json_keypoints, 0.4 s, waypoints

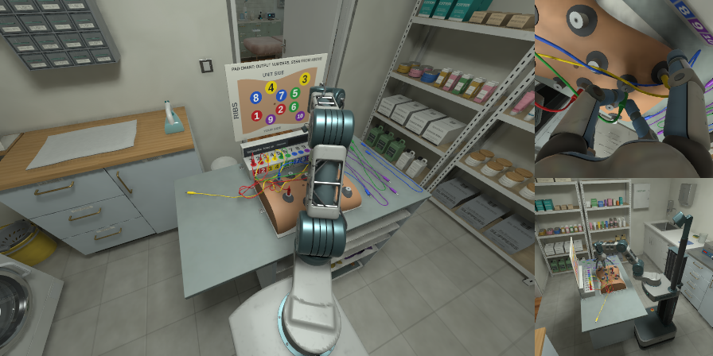R 508 -329 1028, -19 1 -98, -17 -99 2, 6, tips 0 -12 157, 97 0 156, 0 13 158, -97 0 156. Base. Camera 15 133 1570, 65 -27 -71, -38 -93 0
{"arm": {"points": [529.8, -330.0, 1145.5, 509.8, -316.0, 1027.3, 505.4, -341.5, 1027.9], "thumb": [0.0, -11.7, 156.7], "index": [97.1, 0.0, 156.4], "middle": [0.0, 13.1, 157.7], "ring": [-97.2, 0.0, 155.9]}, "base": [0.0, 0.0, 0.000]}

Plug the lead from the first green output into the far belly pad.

{"arm": {"points": [530.0, -330.0, 1141.7, 508.6, -318.3, 1023.8, 505.2, -338.0, 1024.2], "thumb": [0.0, -2.9, 151.9], "index": [96.6, 0.0, 156.7], "middle": [0.0, -1.9, 149.7], "ring": [-97.2, 0.0, 156.0]}}
